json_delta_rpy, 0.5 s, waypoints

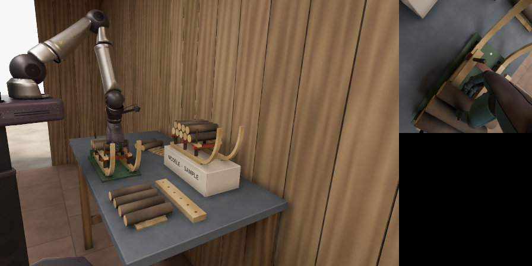R 359 -83 110, 22 71 -67, -20 -64 -74, 30, tips 15 25 124, 24 70 125, 6 70 125, -10 43 56, -22 42 51. Base. Camera -265 -1095 465, 76 60 -24, 63 -77 4

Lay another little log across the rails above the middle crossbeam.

{"arm": {"position": {"x": 0.2, "y": 2.5, "z": -1.2}, "rotation": {"roll": -0.4, "pitch": -0.1, "yaw": -0.1}, "grip": 0.16, "thumb": {"thumb_x": 1.0, "thumb_y": 12.9, "thumb_z": -3.0}, "index": {"index_x": -1.0, "index_y": -7.0, "index_z": -1.0}, "middle": {"middle_x": 0.0, "middle_y": -6.1, "middle_z": -1.0}, "ring": {"ring_x": -0.3, "ring_y": -0.5, "ring_z": 0.1}, "little": {"little_x": 0.6, "little_y": -0.5, "little_z": 0.5}}}
